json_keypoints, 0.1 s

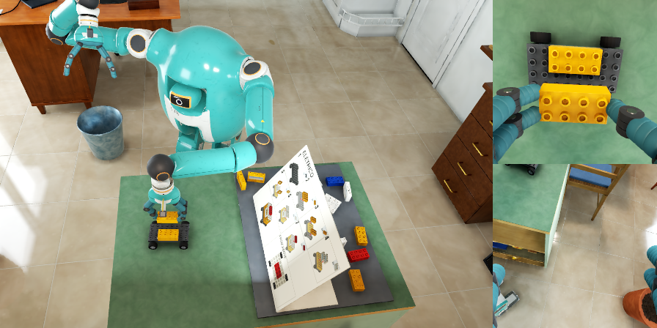R 306 -261 1193, 57 29 -77, 68 -69 25, 126, tips 0 -75 146, 12 74 147, -12 74 147. L 561 170 965, 0 -1 -100, 45 -89 1, 57, tips 0 37 145, 12 -38 146, -12 -38 146. Base. Camera 1080 588 1964, -63 -21 -75, -40 91 8
{"right": {"points": [238.1, -295.6, 1284.9, 256.6, -210.5, 1174.6, 356.3, -311.0, 1210.6], "thumb": [0.0, -74.9, 145.6], "index": [11.5, 73.6, 146.7], "middle": [-11.5, 73.6, 146.7]}, "left": {"points": [561.5, 171.6, 1085.5, 578.5, 135.4, 965.9, 543.7, 204.4, 965.0], "thumb": [0.0, 36.7, 144.9], "index": [11.5, -37.6, 146.2], "middle": [-11.5, -37.6, 146.2]}, "base": [0.0, 0.0, 0.000]}

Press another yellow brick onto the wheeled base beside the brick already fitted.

{"right": {"points": [237.3, -295.3, 1285.3, 255.9, -210.2, 1175.0, 355.6, -310.6, 1211.1]}, "left": {"points": [561.0, 172.0, 1075.7, 575.3, 142.5, 956.1, 547.3, 198.7, 955.3], "thumb": [0.0, 6.5, 136.2], "index": [11.5, -12.7, 141.2], "middle": [-11.5, -12.7, 141.2]}, "base": [-0.2, 0.2, 0.000]}
